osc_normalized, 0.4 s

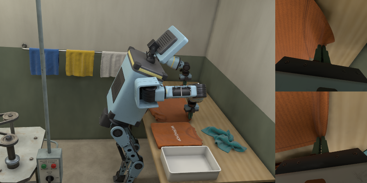R 483 -7 833, 10 1 -100, 100 1 10, 4. L 578 462 888, 11 -1 -99, 99 -1 11, 3. Base. Camera -342 -1659 1981, 19 86 -47, 98 -15 11

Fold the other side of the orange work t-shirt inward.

[-0.056, -0.003, 0.051, -0.007, -0.096, -0.002, 0.96, -0.171, -0.001, 0.154, 0.006, -0.098, 0.001, 0.95, 0.000, 0.000, 0.000]
